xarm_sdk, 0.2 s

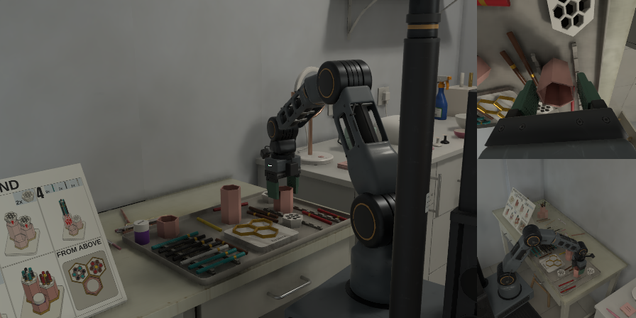R 481 -209 68, -1 0 -100, -17 -98 0, 66. Base. Camera -386 956 537, 65 -72 -25, -75 -66 -2
arm.set_servo_cartesian([481.4, -208.7, 67.6, -180.0, 0.4, -10.0])
arm.set_gripper_position(597)
base.move(0.0, 0.0, 0.0)

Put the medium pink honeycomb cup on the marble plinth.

arm.set_servo_cartesian([481.4, -208.6, 67.7, -180.4, 0.5, -10.0])
arm.set_gripper_position(524)
base.move(0.2, 0.0, 0.0)
